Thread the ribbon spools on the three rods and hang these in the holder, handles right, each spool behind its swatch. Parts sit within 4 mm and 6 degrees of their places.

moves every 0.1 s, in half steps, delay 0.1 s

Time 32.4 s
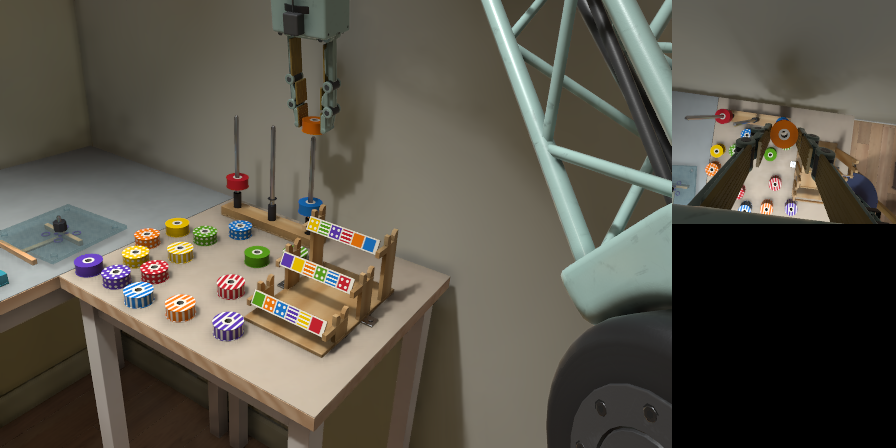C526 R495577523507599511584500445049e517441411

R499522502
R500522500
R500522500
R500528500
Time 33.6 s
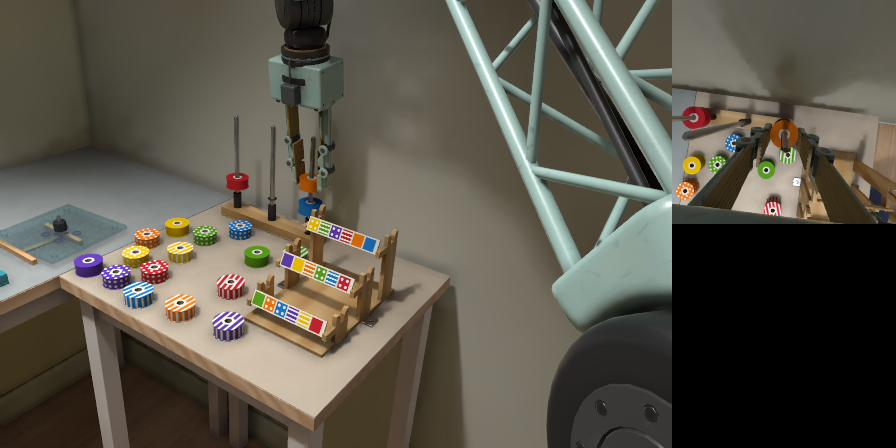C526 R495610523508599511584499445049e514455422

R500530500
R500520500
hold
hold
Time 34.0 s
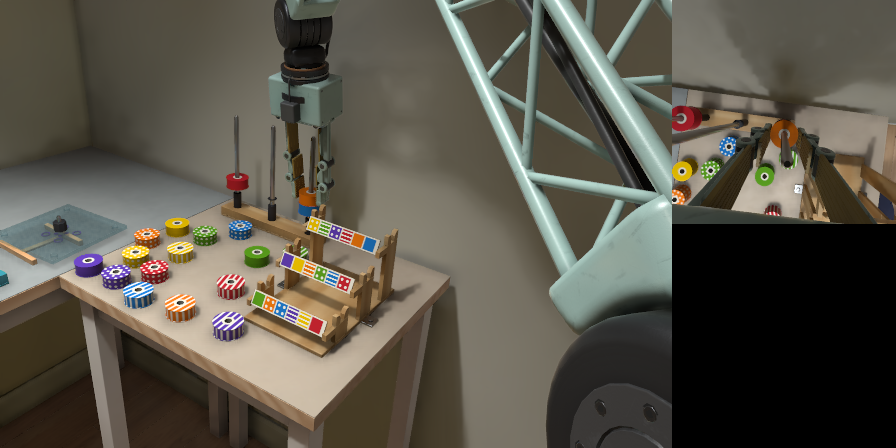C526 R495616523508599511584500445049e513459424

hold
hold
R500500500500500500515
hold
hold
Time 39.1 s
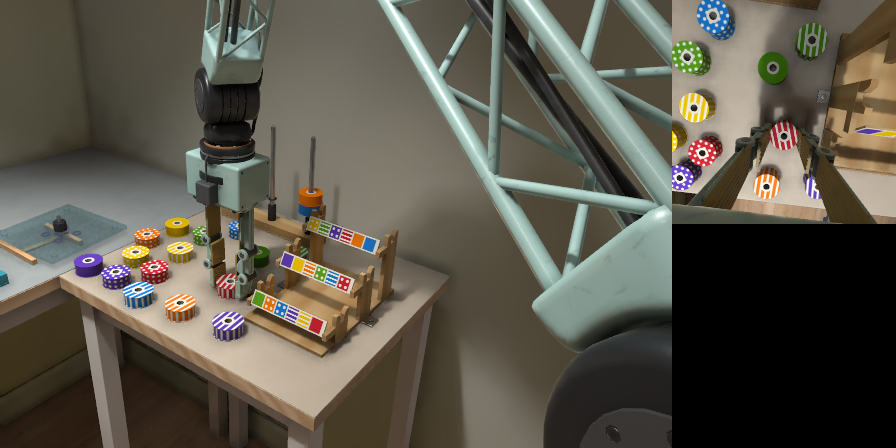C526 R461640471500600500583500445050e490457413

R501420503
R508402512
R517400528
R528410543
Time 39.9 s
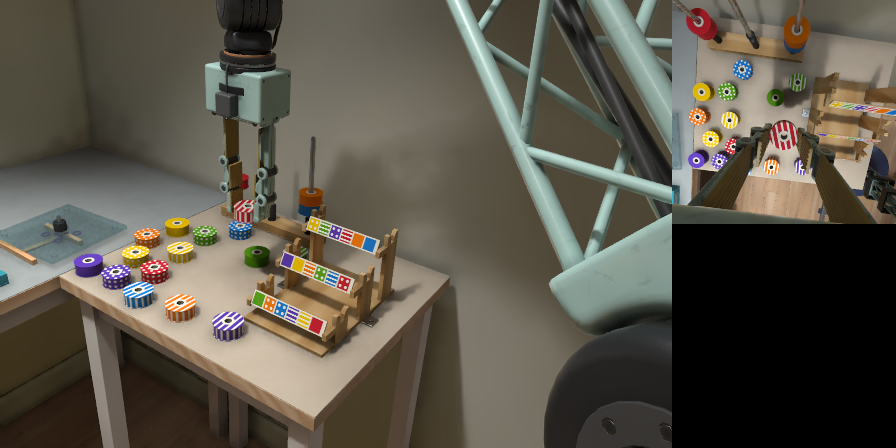C526 R469605484500600499583500445050e503439405

R545428572
R545430572
R547432572
R549438578
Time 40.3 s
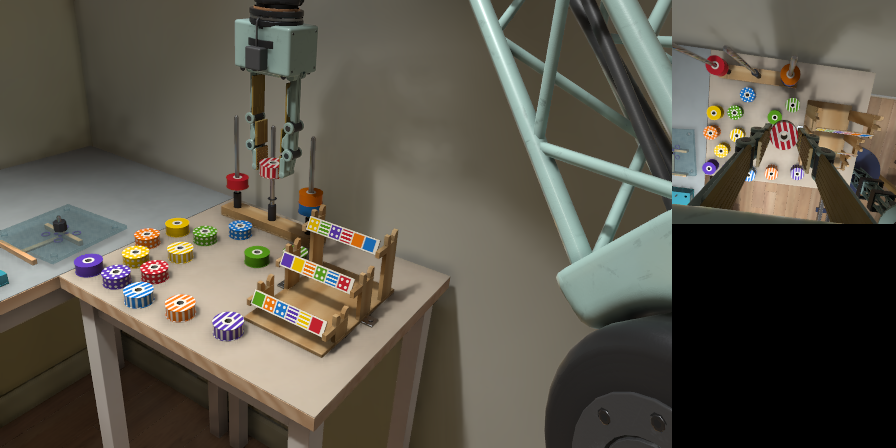C526 R479589499499600499583500445050e511438407

R550450580
R550468580
R548486575
R537498558
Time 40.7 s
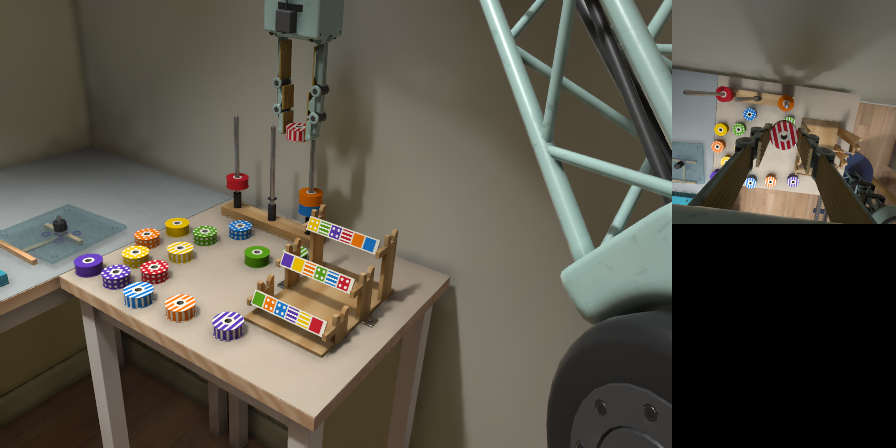C526 R489577515500600498584499445050e518443413

R523504535
R510504517
hold
hold
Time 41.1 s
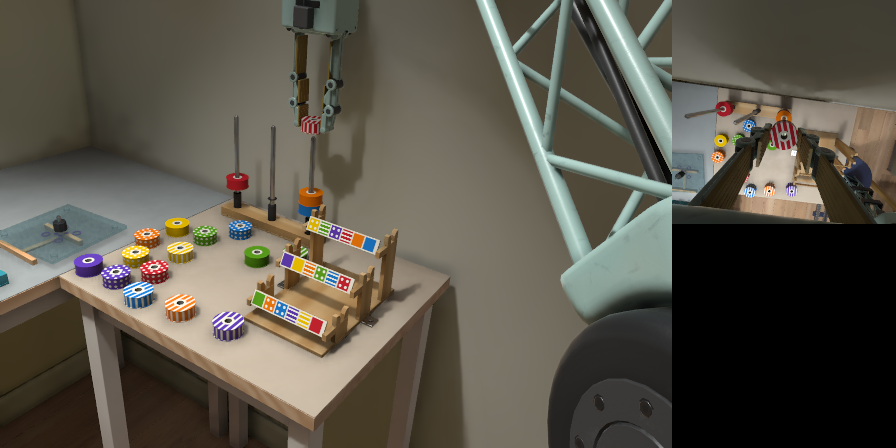C526 R495577524500600499583500445050e521448418

hold
R500508500
R500516500
R500522500
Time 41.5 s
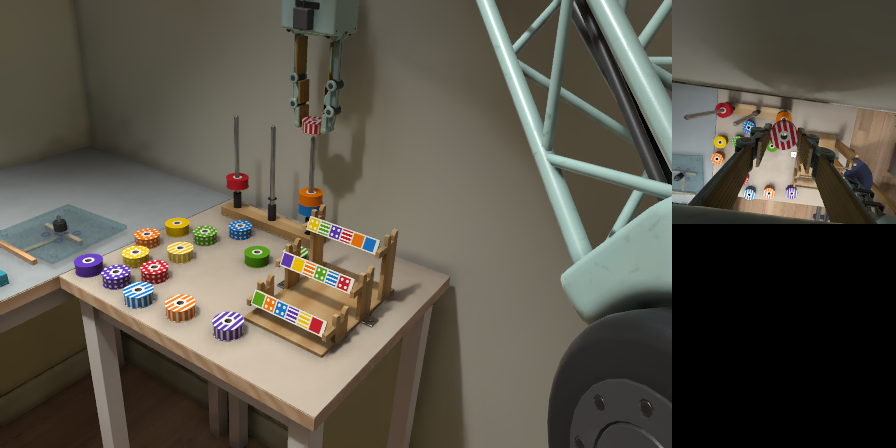C526 R495578524500600500583500445050e520448418

R500524500
R500528500
R500534500
R500548500502500501500
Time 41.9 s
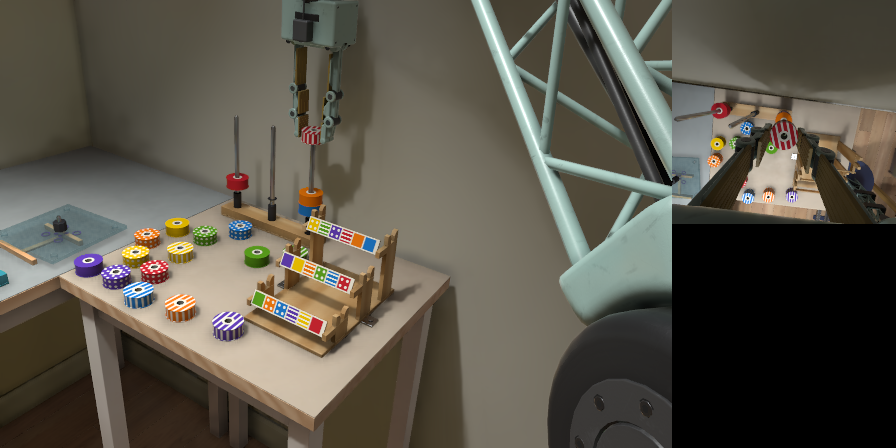C526 R495584524500600499583500445050e520450420

R499566502
R500580500
R500582500
R500568500
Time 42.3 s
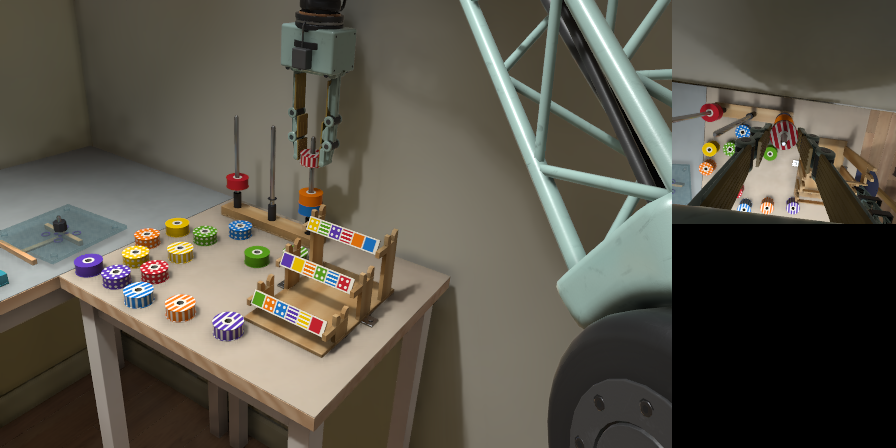C526 R495597524500600499583500445050e519456423

R500554500
R501536498
R500522500
R500508500
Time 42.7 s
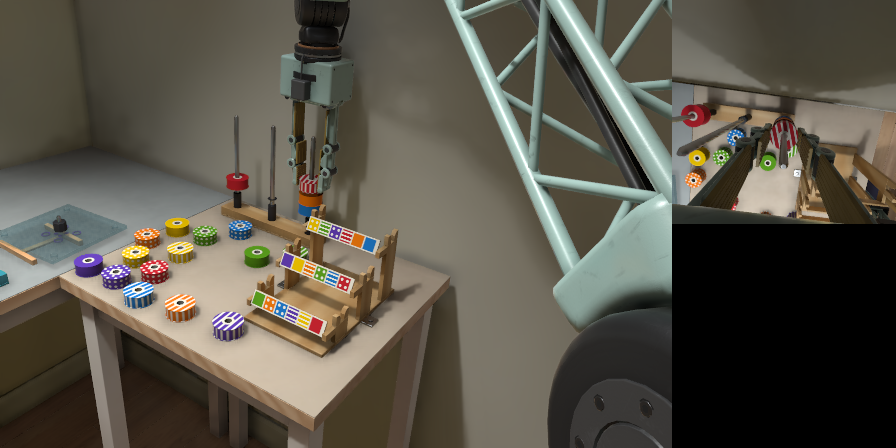C526 R495610524500600500583500445050e518462427

hold
hold
R500500500500500500515
hold
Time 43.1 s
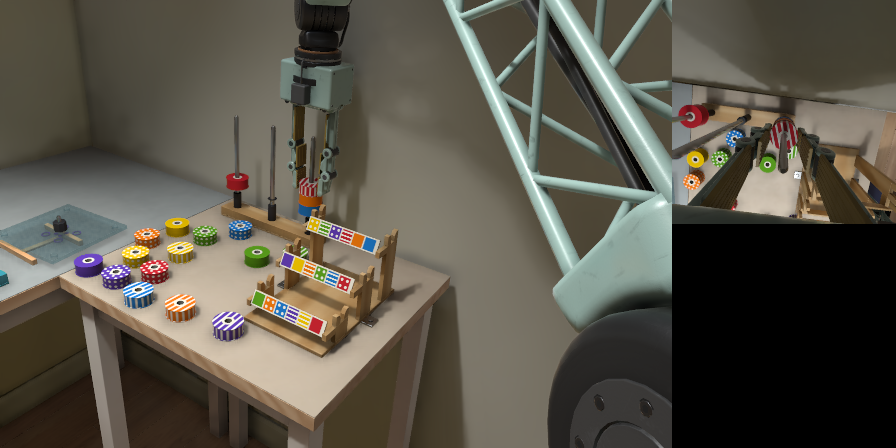C526 R495611524500600500583500445050e518462427

hold
hold
hold
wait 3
R492500488
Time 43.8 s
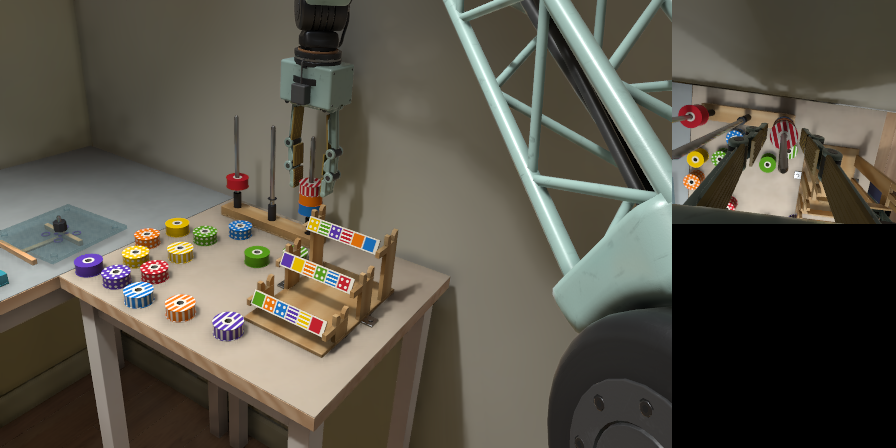C526 R495611524500600500583500445065e518462427

R483500474
R467500453
R452502436501500498496
R431504430501498496500
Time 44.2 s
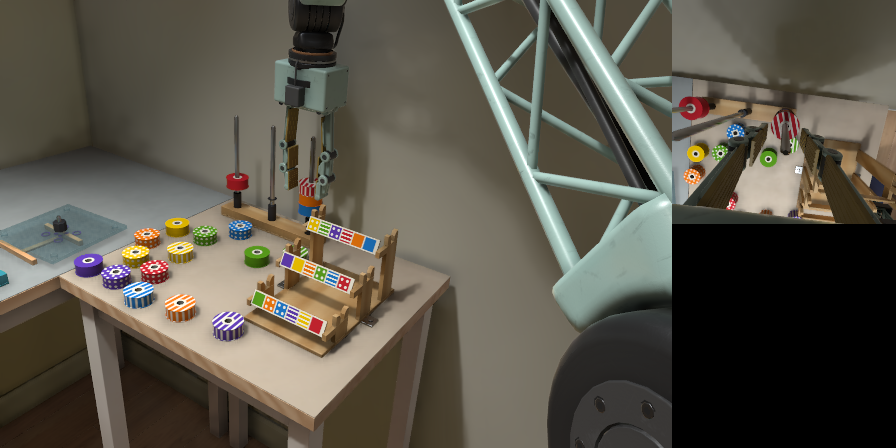C526 R491611518500600500583501445065e516459424

R419508433503498497500
R408514444503498499500
R403516451501496498500
R402518454501496498500
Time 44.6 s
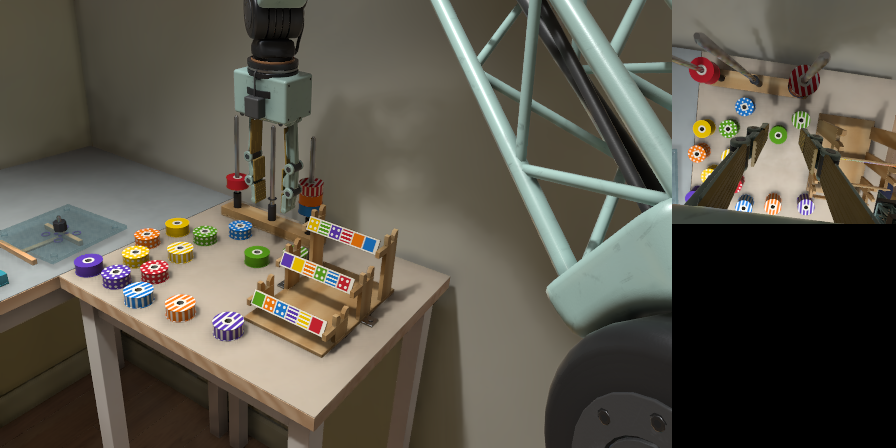C526 R474613504501600504584501446061e505452416

R402518454501498498500
R402516454503498499500
R399520456503496499500
R402518454503496499500
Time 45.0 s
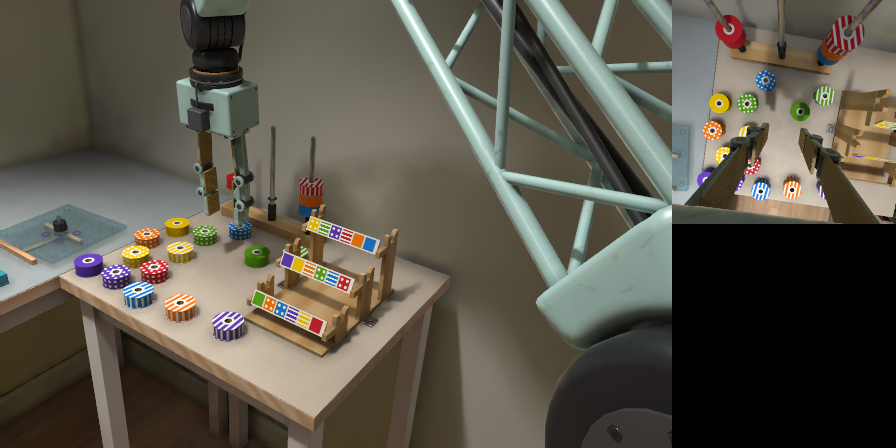C526 R453617494504600506585500448061e490454411

R404516455504498500500
R402516454504498500500
R400518454
R402520454502496501500
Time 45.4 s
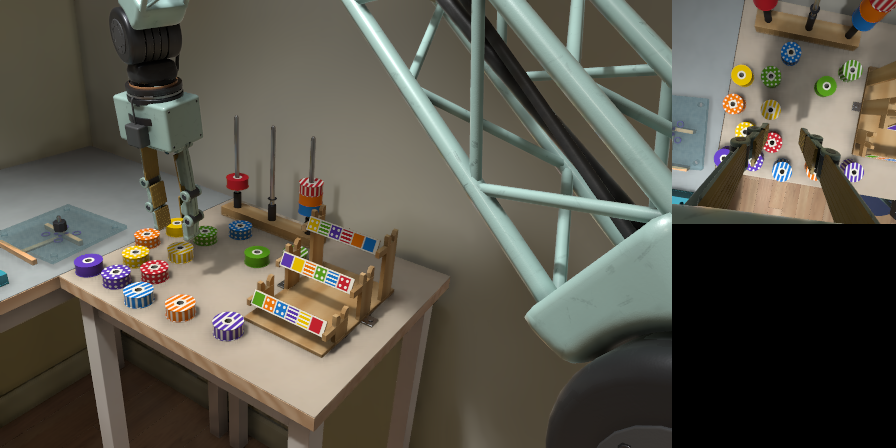C526 R431620484506599509586500449061e475457405

R407522457504496500500
R423534465
R446548474502498501500
R471548486502496501500
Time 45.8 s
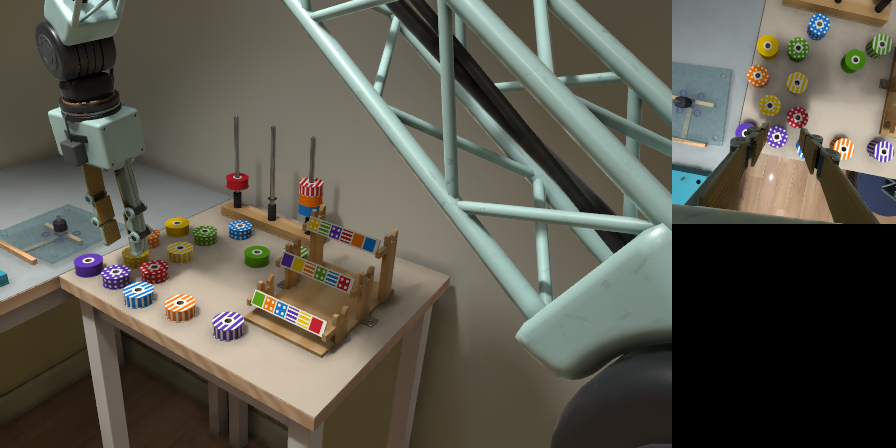C526 R411626475507599511587499451061e461463399

R489532496
R500516500
hold
hold
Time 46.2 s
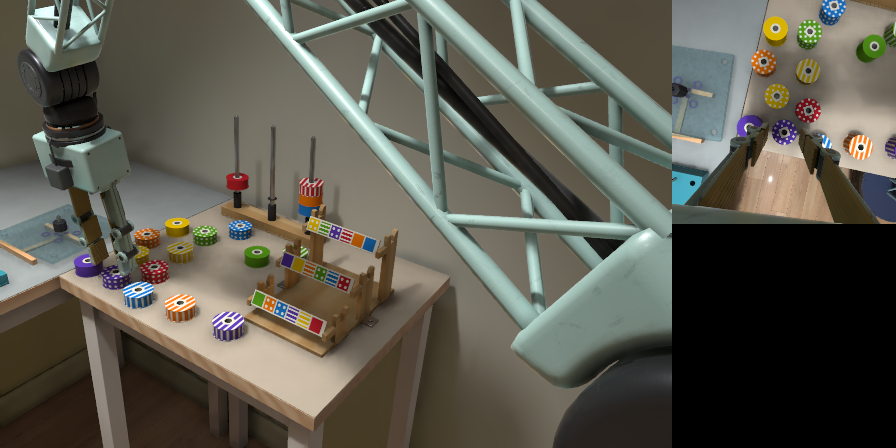C526 R408634473508599512588499452061e457468399

R500500500
hold
R500500500
R500502500
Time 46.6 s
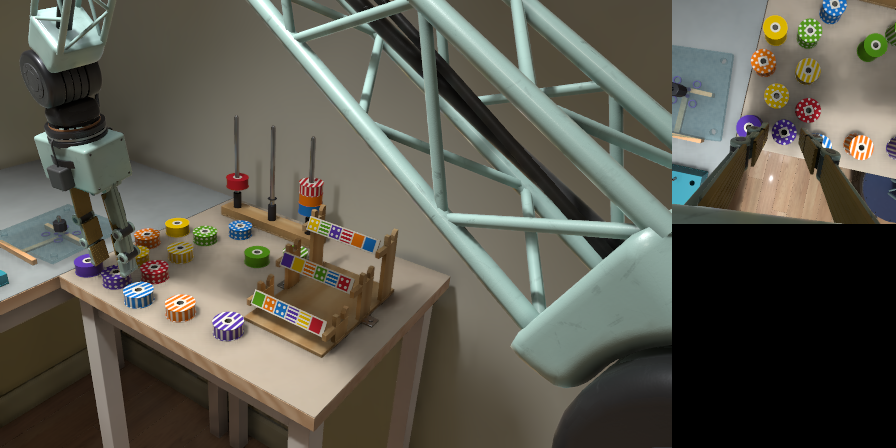C526 R408634473507599512588500452061e457468399

R500508500
R500518500
R500526500
R500526500
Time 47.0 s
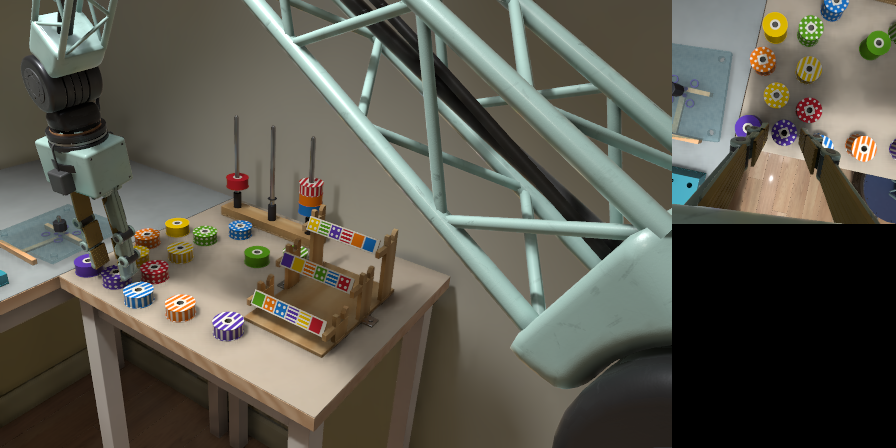C526 R408636473507599512588500452061e457469400

R500522500
R500512500
R500506500
hold
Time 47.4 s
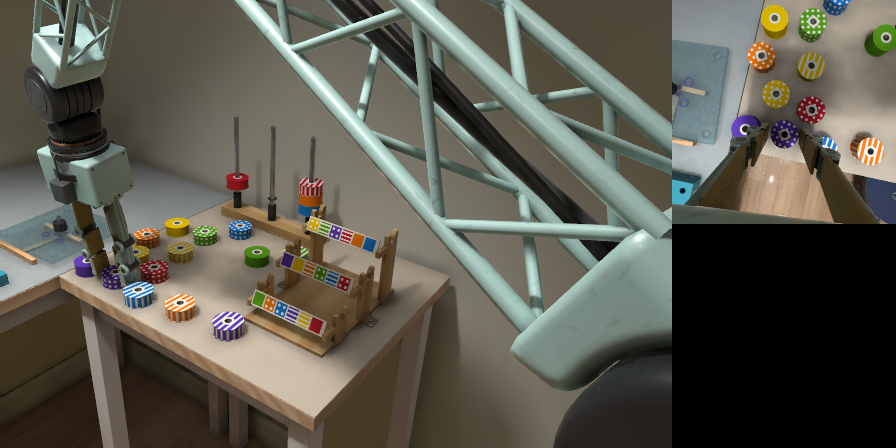C526 R408639473506599512588500452061e456471401

hold
R500506500500500500487
hold
R501504498499500497500
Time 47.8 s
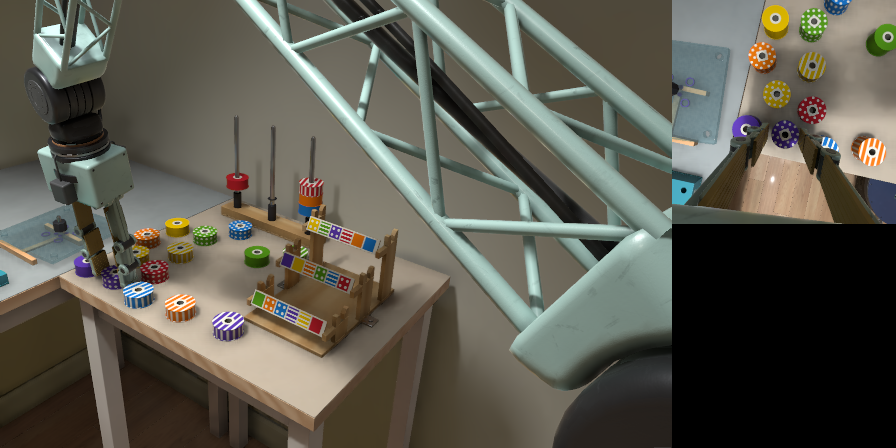C526 R407639473505599513588501452059e456471401

hold
R501504498498500499496
hold
hold
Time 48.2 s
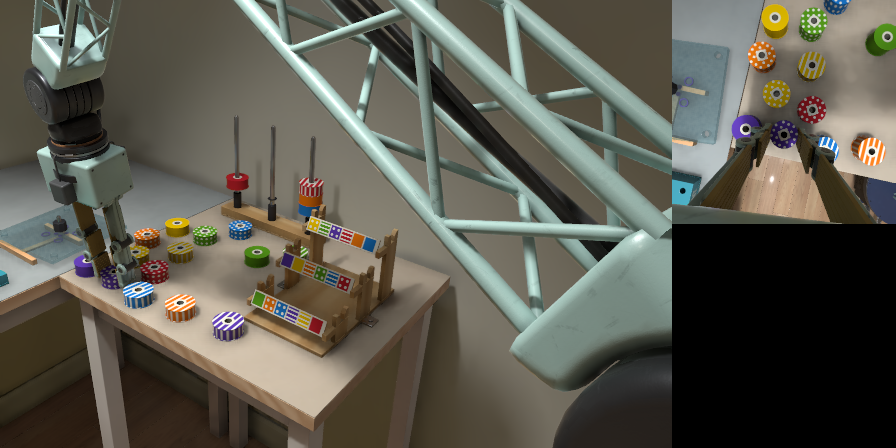C526 R407640473506599512588501452049e456471401

hold
R502492501
R502476501
R504448501
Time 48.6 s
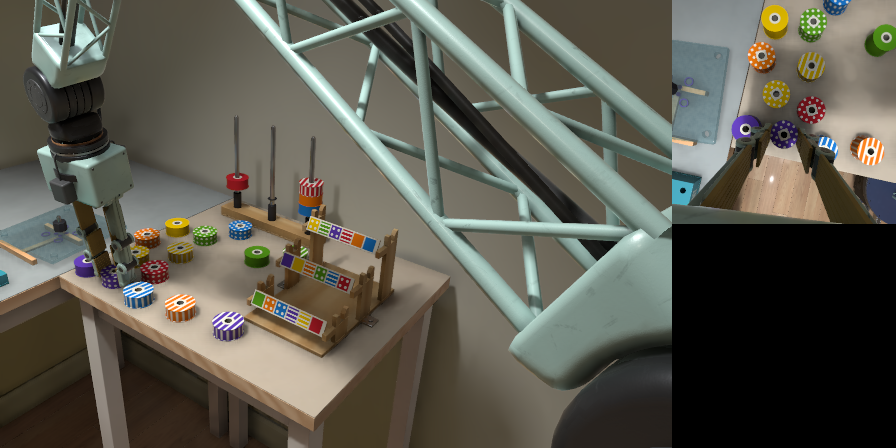C526 R408639473506599512588500452049e456471401

R510430506501502498500
R532426517
R555432529498502499500
R571440537
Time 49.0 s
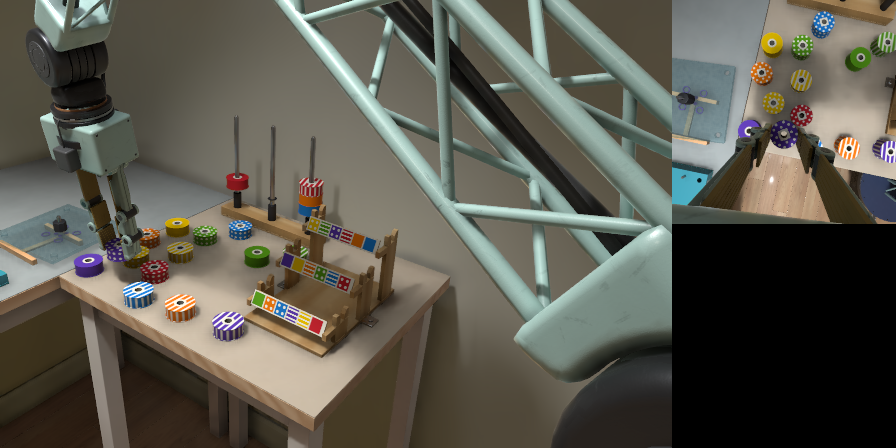C526 R412624476507599513588500452049e461462398

R576444541498504499500
R578448542
R580448543
R578448542501502498500
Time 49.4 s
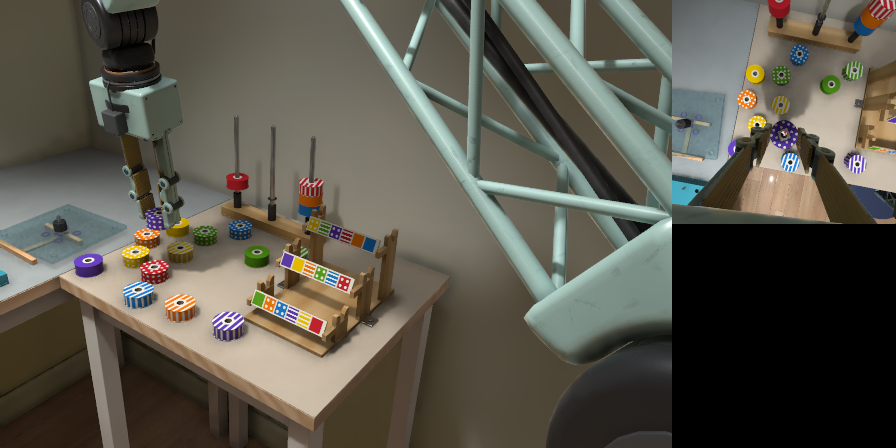C526 R429612485506599512587501450049e474453400

R578448542
R580448543499502497500
R579448544499504497500
R577448544
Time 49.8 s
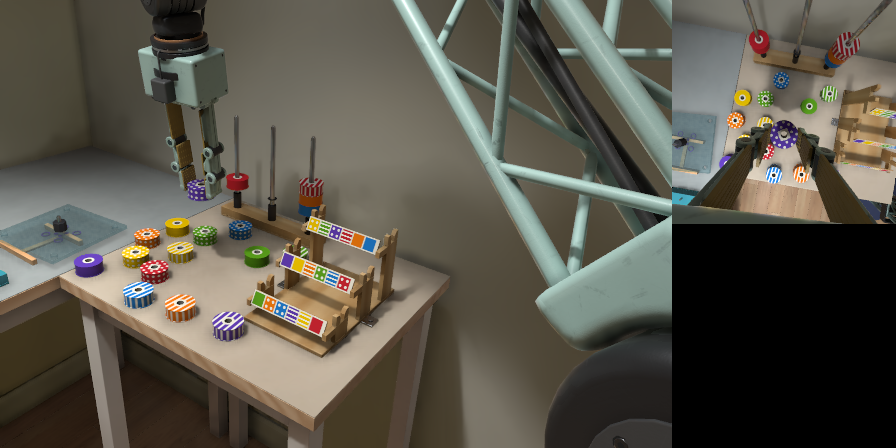C526 R447600494506599512586501449049e486446402

R578448542501502498500
R578448542
R578448542501502498500
R580450543501504498500
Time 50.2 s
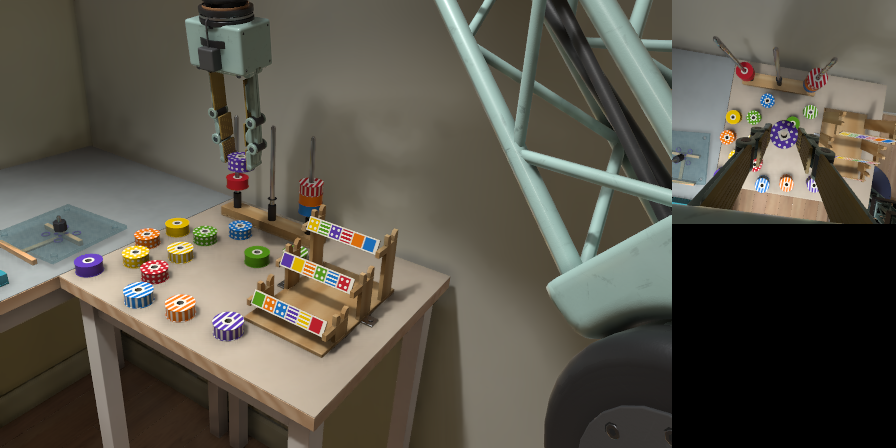C526 R464589503506599512585501448049e498440404

R580452543
R580454547501502498500
R579462551
R574480551501504496500
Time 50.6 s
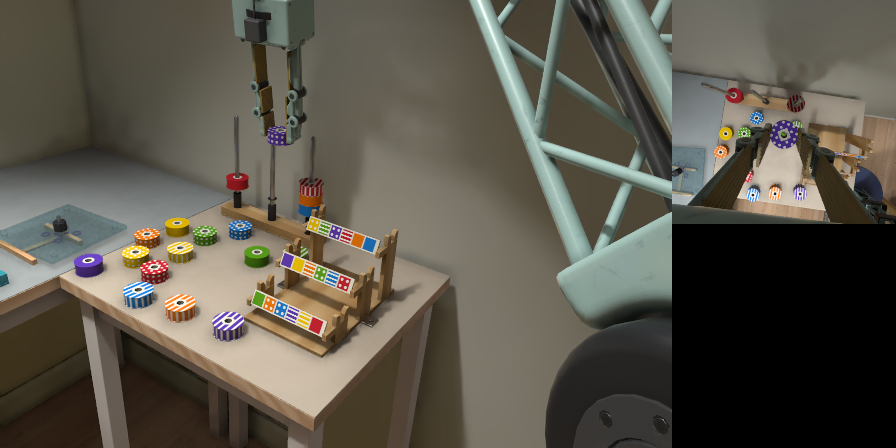C526 R481578513506599511584501446049e509437405

R564492549
R545498537
R527500524
R512502509
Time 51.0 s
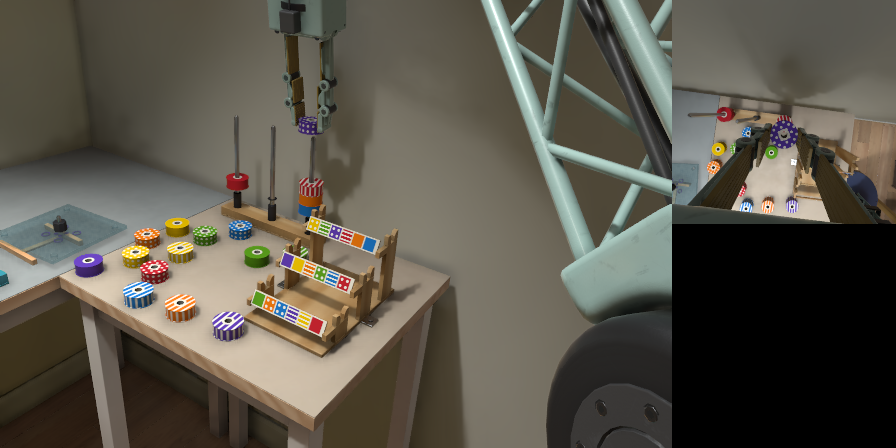C526 R494576522507599511583500445049e516440411

hold
hold
R498500499500500500500
hold
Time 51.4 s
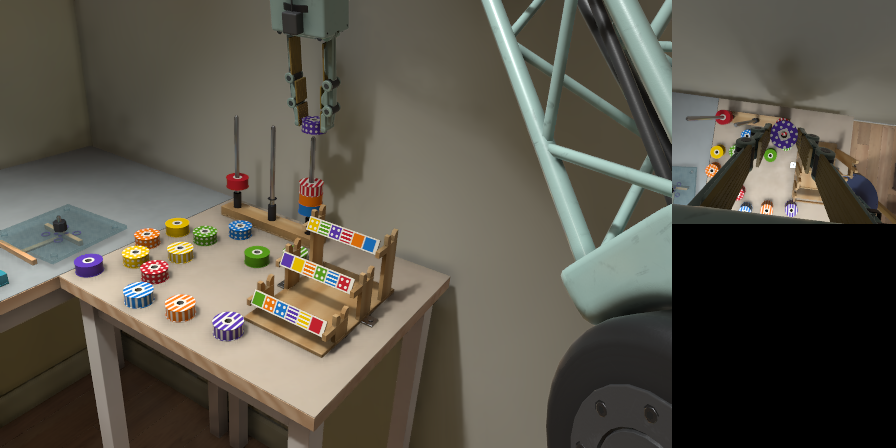C526 R495576523508599512583500445049e517441411

R500508500
R502516501
R502524501
R500526500
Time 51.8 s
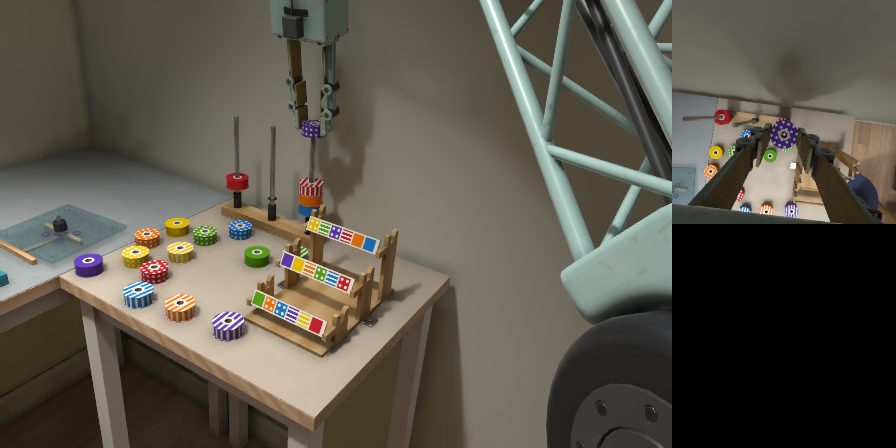C526 R495579523508599512583500445049e517441412

R498530499
R500540500
R500560500
R500576500
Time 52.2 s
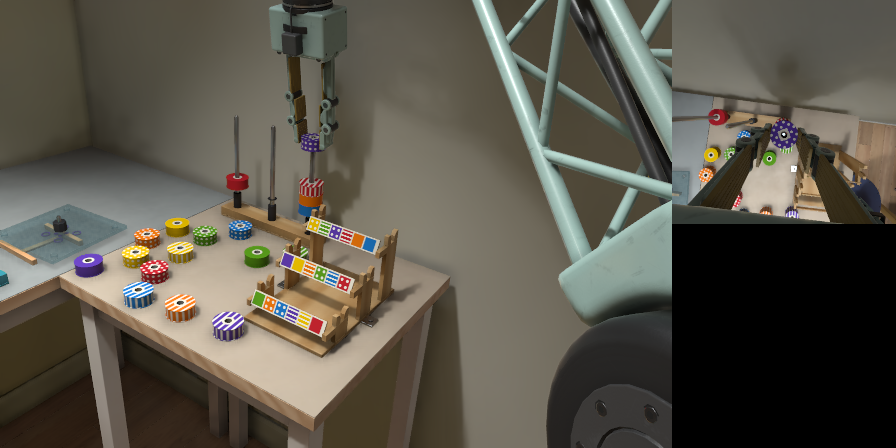C526 R495587523508599512583500445049e516444414

R500576500
R500560500
R500540500
R500522500
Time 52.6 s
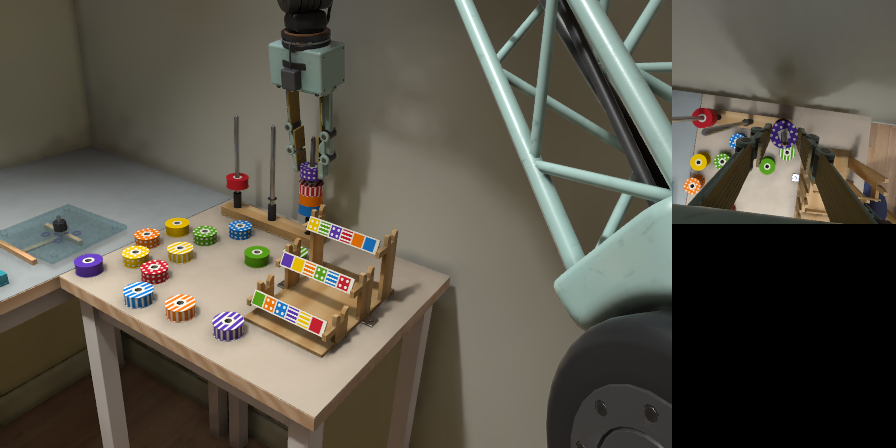C526 R495602523508599511583499445049e515451419

R500508500
hold
hold
hold
R500500500500500500515
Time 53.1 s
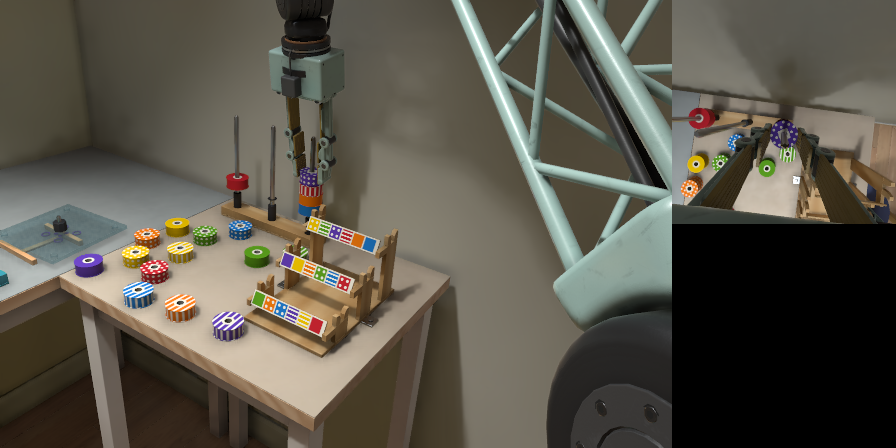C526 R495604523508599512583500445049e514453420

hold
hold
hold
hold
hold
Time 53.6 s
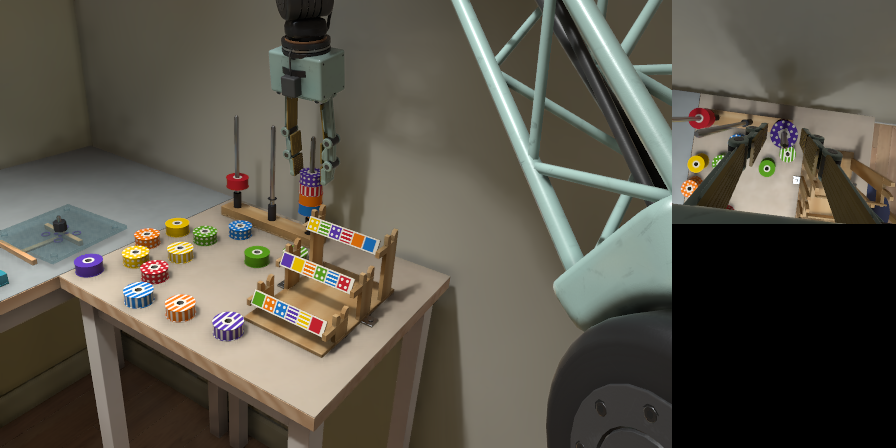C526 R495604523508599512583500445064e514453420

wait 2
R494500489
R484500476
R470498456500502500500
R460496439501506498496
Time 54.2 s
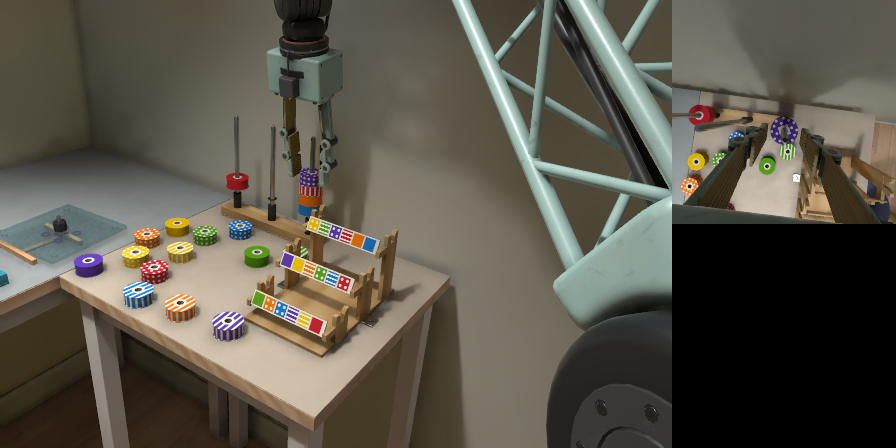C526 R493604521508599512583500445064e514451419

R461478435501516496500
R469458442502522494500
R484430459501526492500
R495412474501528492500
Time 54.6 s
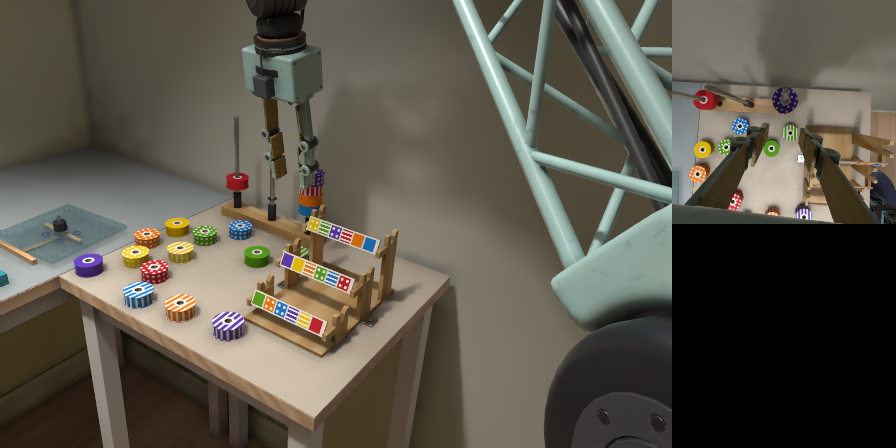C526 R485599508511598513577500436060e508443410

R503412486500526494500
R507428492500522494500
R506458496500522494500
R504486495500522494500
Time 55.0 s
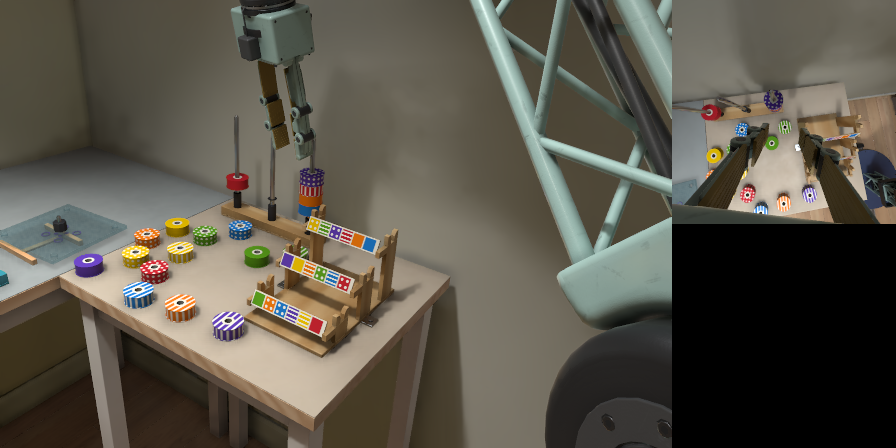C526 R485582503518597513564499423060e507434401

R503524497500520494500
R502552501503522493500
R502578501503524493500
R500596500503524493500
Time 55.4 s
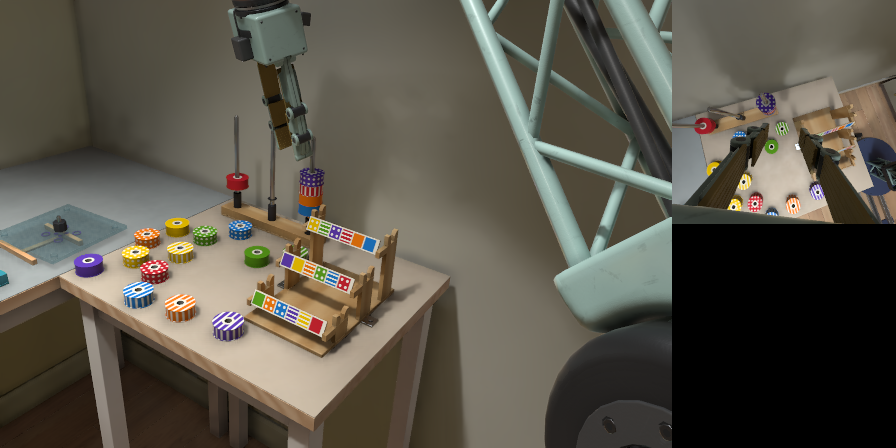C526 R486585503524596511550498414060e504437403

R500604500505524493500
R500606500505524493500
R500604500507524494500
R500604500507526494500
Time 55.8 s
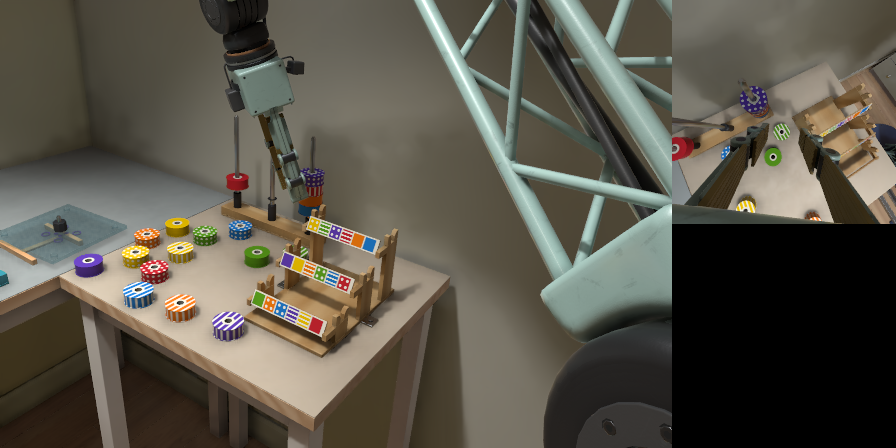C526 R486607502531595508533497406060e497452413

R501594498505524493500
R500584500504520495500
R499560502505512498500
R501536498504506500500
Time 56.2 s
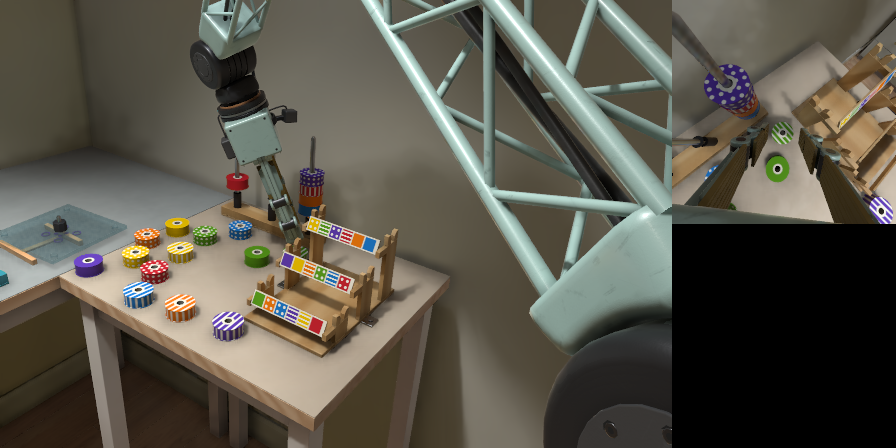C526 R486628503537593504514498401060e491468421

R501514498502502501500
hold
hold
hold
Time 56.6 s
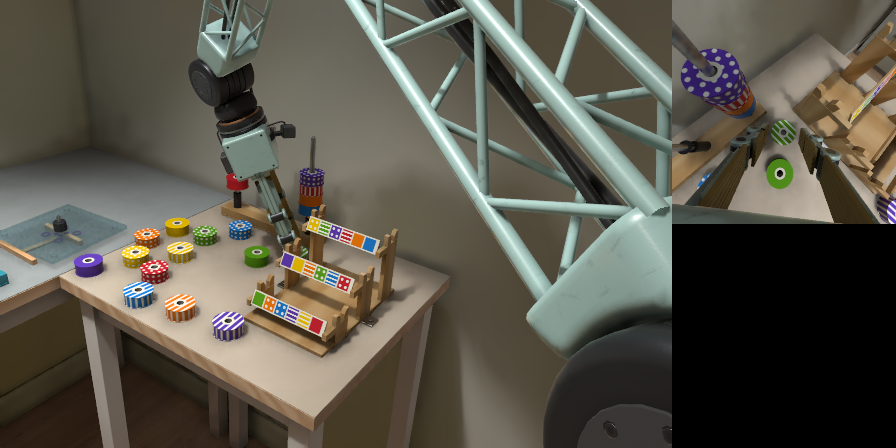C526 R486633503537593504511500401060e490472423

R498506499
R500514500
R500522500
R500526500
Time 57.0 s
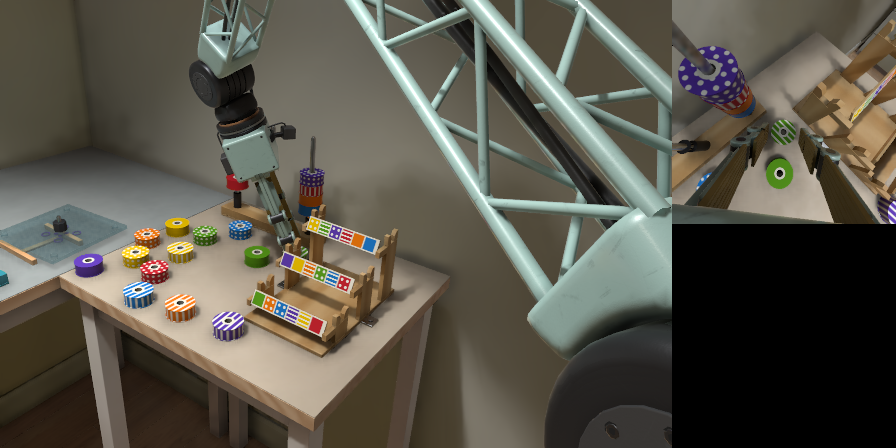C526 R486634502537593504511500401060e490473423

R500524500
R500518500
R500508500
R500502500
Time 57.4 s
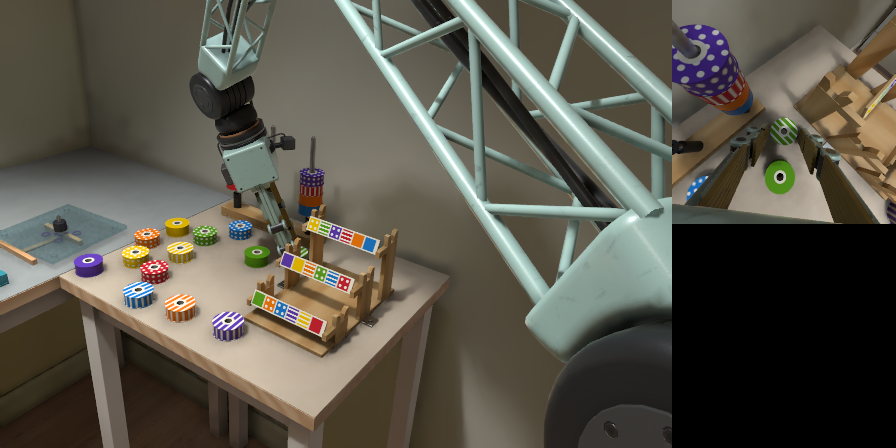C526 R486639502537593504511499401060e489476425

hold
R500500500500500500487
hold
hold
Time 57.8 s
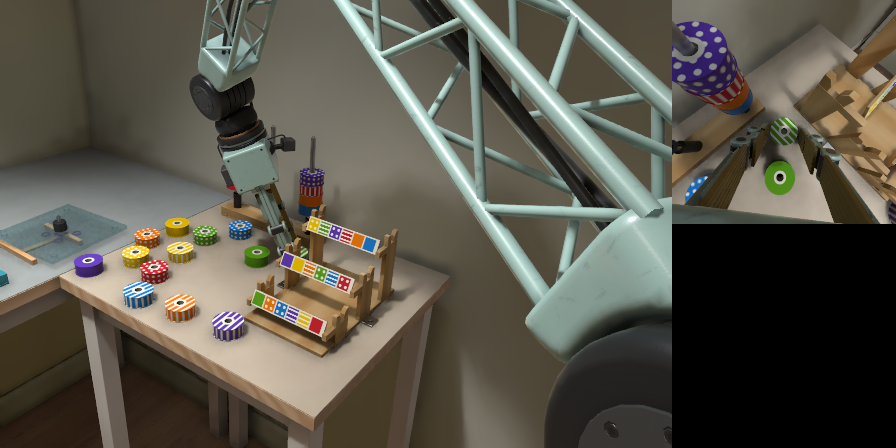C526 R486639502537593504511500401060e489476425

hold
hold
hold
R500500500500500500495
hold
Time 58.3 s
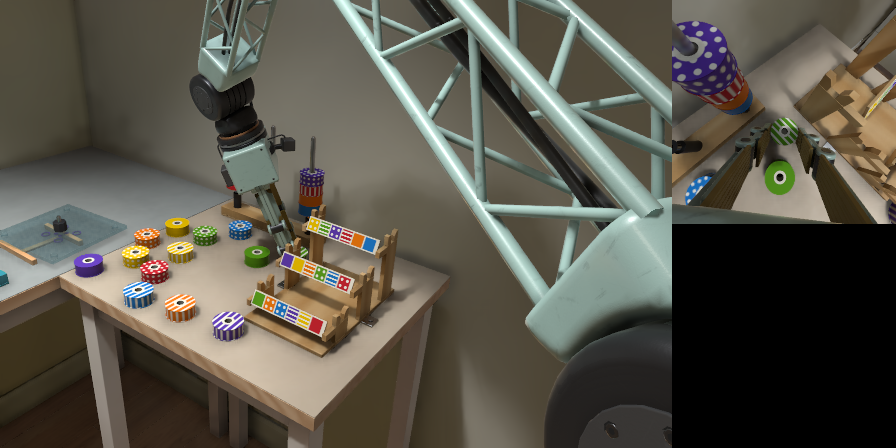C526 R486640502537593504511500401050e489476425

hold
R500486500
R500468500
R500440500500496500500
